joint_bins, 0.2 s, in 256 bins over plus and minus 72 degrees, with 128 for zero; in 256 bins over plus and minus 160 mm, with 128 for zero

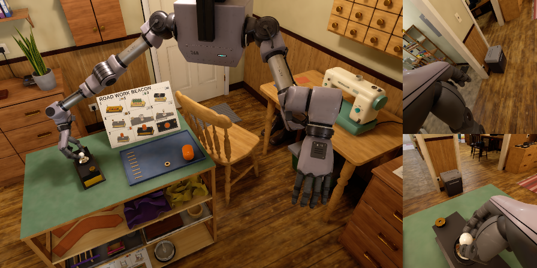R joints 35 45 18 85 -71 -46, 425 -584 131, -8 57 -82, 99 -6 -14, 19, tips 14 25 124, 21 59 126, 5 59 125, -12 43 56, -28 40 51. L joints 41 28 99 29 -102 4, 592 424 470, 0 0 -100, -100 0 0, 96, tips 15 12 123, 26 -105 124, 5 -106 125, -16 -106 122, -40 -102 103. Torso joints 736. Base. Camera 1105 357 1050, -71 -29 -65, -34 94 -5

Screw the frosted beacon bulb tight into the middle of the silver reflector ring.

125 128 133 129 129 132 50 127 122 129 128 132 129 128 131 129 128 128 128 128 128 128 128 128 128 128 128 128 255 128 128 128 128 128 128 128 128 128 128 128 128 128 128 128 128 128 128 128
